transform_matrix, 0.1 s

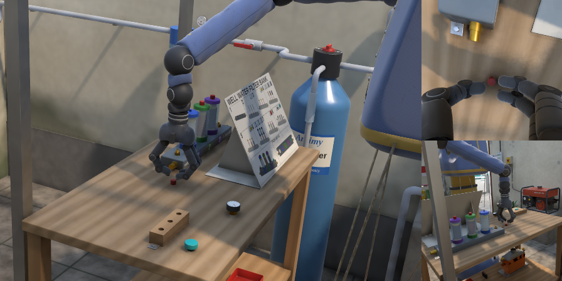R 738 -134 28, 1 0 -100, -99 -15 -1, 21, tips 0 -22 158, 15 21 160, -15 21 160. Base. Camera -21 1427 798, 36 -87 -35, -91 -41 8
matrix: 0.146 -0.989 0.008 0.738 -0.989 -0.146 0.005 -0.134 -0.003 -0.009 -1.000 0.028; gripper: 0.021; thumb: 0.000 -0.022 0.158; index: 0.015 0.021 0.160; middle: -0.015 0.021 0.160
base: 0.000 0.000 0.000

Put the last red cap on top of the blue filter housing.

matrix: 0.146 -0.989 0.007 0.739 -0.989 -0.146 0.005 -0.134 -0.004 -0.008 -1.000 0.019
